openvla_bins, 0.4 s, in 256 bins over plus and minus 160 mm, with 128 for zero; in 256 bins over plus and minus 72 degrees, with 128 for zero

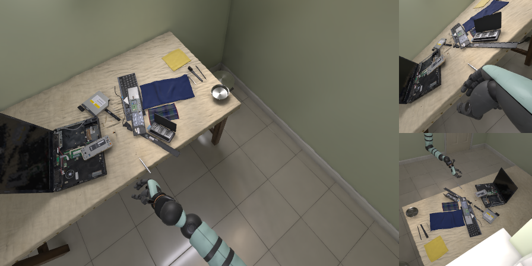R -276 254 687, -87 33 36, 5 -67 74, 24, tips 15 28 124, 22 66 125, 5 66 125, -11 40 66, -27 38 59. Base. Camera 1577, 0 -38 -93

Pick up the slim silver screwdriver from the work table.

146 115 142 123 131 175 65 128 128 128 128 128 128 128 128 128 128 128 128 128 128 128 128 128 128
